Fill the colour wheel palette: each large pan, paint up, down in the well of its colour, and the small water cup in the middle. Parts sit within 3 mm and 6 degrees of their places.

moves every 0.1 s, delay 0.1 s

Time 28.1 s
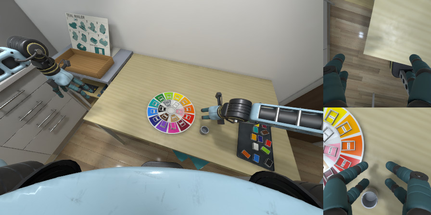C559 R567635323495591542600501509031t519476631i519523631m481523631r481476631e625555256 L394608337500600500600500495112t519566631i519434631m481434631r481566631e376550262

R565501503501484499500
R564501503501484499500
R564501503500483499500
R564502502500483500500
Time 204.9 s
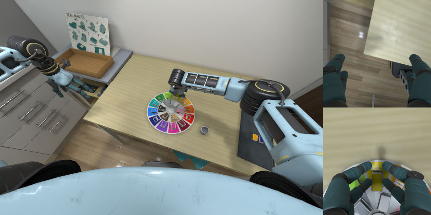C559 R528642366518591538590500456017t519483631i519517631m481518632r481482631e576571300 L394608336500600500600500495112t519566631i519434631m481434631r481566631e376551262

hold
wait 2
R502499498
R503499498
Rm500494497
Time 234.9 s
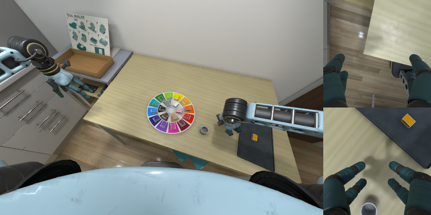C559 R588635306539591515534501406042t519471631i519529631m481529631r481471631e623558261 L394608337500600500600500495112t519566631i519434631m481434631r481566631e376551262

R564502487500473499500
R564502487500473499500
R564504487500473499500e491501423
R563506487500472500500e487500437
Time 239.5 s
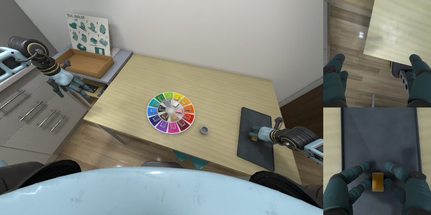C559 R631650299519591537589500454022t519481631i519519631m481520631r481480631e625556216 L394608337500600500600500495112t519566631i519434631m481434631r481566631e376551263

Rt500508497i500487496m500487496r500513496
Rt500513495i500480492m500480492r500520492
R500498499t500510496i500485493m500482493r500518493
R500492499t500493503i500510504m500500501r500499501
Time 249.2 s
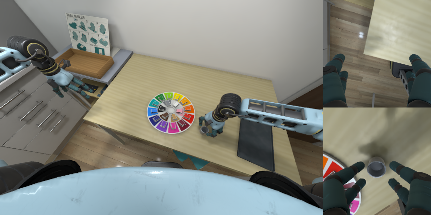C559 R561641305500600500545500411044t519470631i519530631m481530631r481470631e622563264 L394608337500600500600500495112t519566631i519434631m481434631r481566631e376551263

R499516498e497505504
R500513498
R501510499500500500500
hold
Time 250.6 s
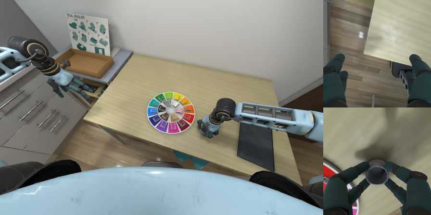C559 R560649305500600500545500411024t519480631i519520631m481521630r481480631e620565266 L394608337500600500600500495112t519566631i519434631m481434631r481566631e376551262

Rt500520491i500469484m500469484r500531484
Rt499516493i500473487m500473487r500527487
Rt499514495i500476489m500476489r500524489
Rt499513495i500478490m500478490r500522490
Rt499512496i500479491m500479491r500521491
R501496499t499511496i500480492m500480492r500520492
R501489499i500481492
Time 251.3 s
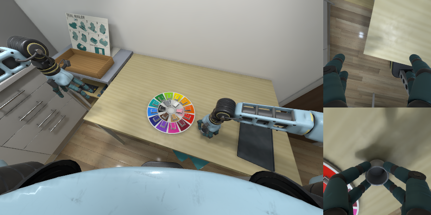C559 R560649305500600500545500411020t519482630i519518630m481519630r481482630e620565266 L394608337500600500600500495112t519566631i519434631m481434631r481566631e376551262

R499478500m500481492r500519492
R497466502t499511496i500482492
R489458508
R479455515i500482493m500482493
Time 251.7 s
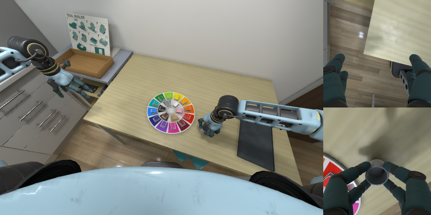C559 R560643305500600500545500411021t519481630i519518630m481519630r481481630e621563265 L394608337500600500600500495112t519566631i519434631m481434631r481566631e376551262

R468461523
R459471530i500481492m500481492e471493546
R454481534
R451489537
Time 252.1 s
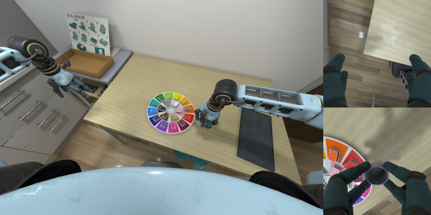C559 R551629312500600499545500411021t519481630i519518630m481519630r481481630e616560274 L394608337500600500600500495112t519566631i519434631m481434631r481566631e376551263

R450495537
R449500536
R449504536
R450510536
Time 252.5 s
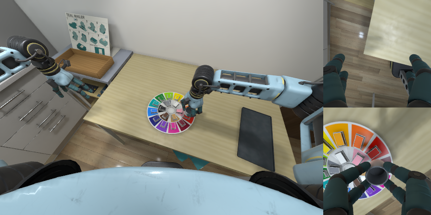C559 R534626325500600499545499411021t519481630i519518630m481519630r481481630e601560290 L394608337500600500600500495112t519566631i519434631m481434631r481566631e376551262

R456518532
R464527526
R476530517
R487528509
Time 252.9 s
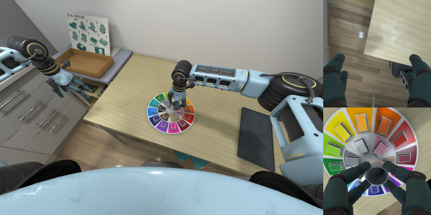C559 R518631336500600498545498411021t519481630i519518630m481519630r481481630e584564299 L394608337500600500600500495112t519566631i519434631m481434631r481566631e376551262

R496521503
R500512501
hold
hold
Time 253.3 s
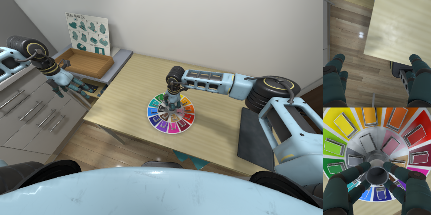C559 R515639338500600499545499411021t519481630i519518630m481519630r481481630e579567300 L394608336500600500600500495112t519566631i519434631m481434631r481566631e376551262

hold
R502506499
R503511499501500500500
R503515500
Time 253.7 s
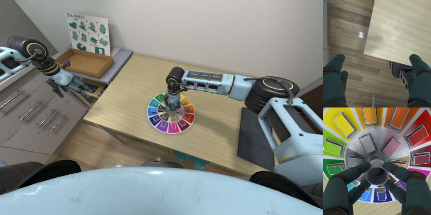C559 R515641339500600499545500411021t519481630i519518630m481519630r481481630e579568300 L394608337500600500600500495112t519566631i519434631m481434631r481566631e376551262

R502513499
R501510499
R501507499
hold
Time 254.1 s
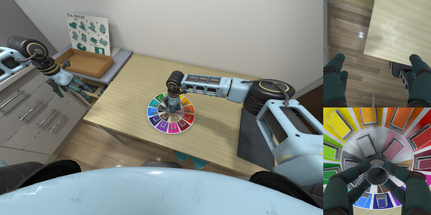C559 R515645339500600500545500411021t519481630i519518630m481519630r481481630e579570300 L394608337500600500600500495112t519566631i519434631m481434631r481566631e376551262

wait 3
R501500499
R501501499
hold
hold
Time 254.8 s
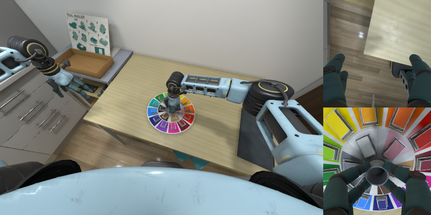C559 R515646339500600500545500411021t519481630i519518630m481519630r481481630e579570300 L394608337500600500600500495112t519566631i519434631m481434631r481566631e376551262

R501500499t500505499i500490497m500490497r500510497
R501498499t500501500i500501500m500501500r500501500
R501493499t500498500i500502500m500502500r500498500
R501487499t500496500i500504500m500504500r500496500
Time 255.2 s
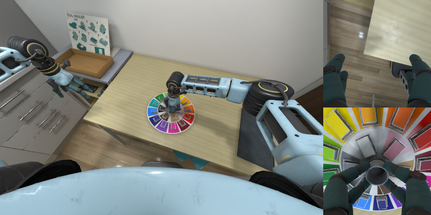C559 R515646339500600500545500411024t519480630i519520630m481521630r481480631e579570300 L394608337500600500600500495112t519566631i519434631m481434631r481566631e376551262

R501475499t500489500i500511500m500510500r500489500
R501464499t500475501i500526500m500526500r500474500
R505455497t500477500i500525500m500524500r500475500
R510450496t499485500i500517500m500517500r500483500
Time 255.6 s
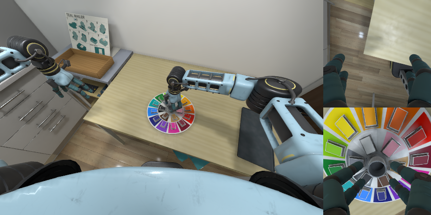C559 R515637339500600500545501411059t519462631i519537631m481536631r481463631e580567300 L394608337500600500600500495112t519566631i519434631m481434631r481566631e376551262

R522452493
R533459490
R544472486t500499500e537483484
R550483485
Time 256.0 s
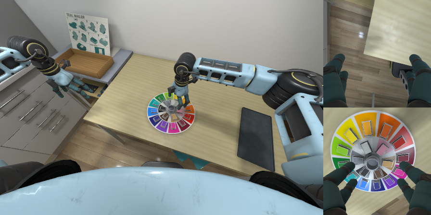C559 R523622337499600501545501411079t518453631i519548631m481548631r481452631e588560298 L394608337500600500600500495112t519566631i519434631m481434631r481566631e376551262

R550492484
R546497485
R537500488
R527500491
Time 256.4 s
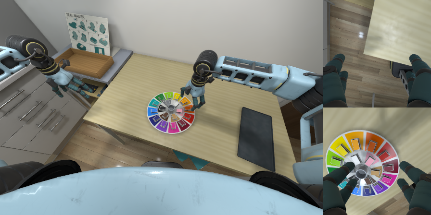C559 R539618332499600501545501411080t518452631i519548631m481548631r481452631e601556290 L394608337500600500600500495112t519566631i519434631m481434631r481566631e376551262

R516500495
hold
hold
hold
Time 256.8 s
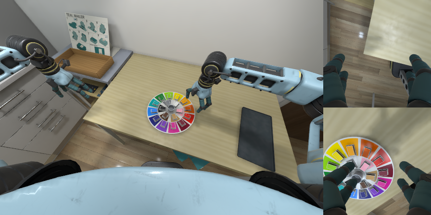C559 R544618331500600500545501411080t518452631i519548631m481548631r481452631e606556286 L394608337500600500600500495112t519566631i519434631m481434631r481566631e376551262

hold
hold
hold
hold
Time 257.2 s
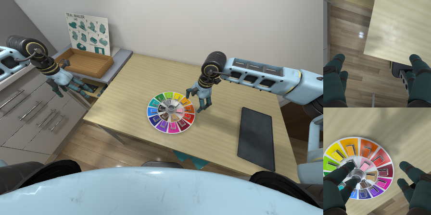C559 R544618330500600500545500411080t518452631i519548631m481548631r481452631e606556286 L394608337500600500600500495112t519566631i519434631m481434631r481566631e376551262

hold
hold
hold
hold
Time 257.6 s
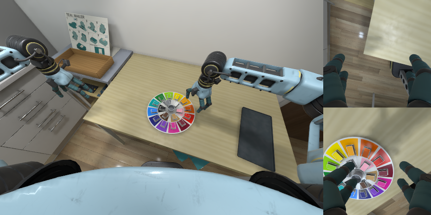C559 R544618330500600500545500411080t518452631i519548631m481548631r481452631e606556286 L394608337500600500600500495112t519566631i519434631m481434631r481566631e376551262

done
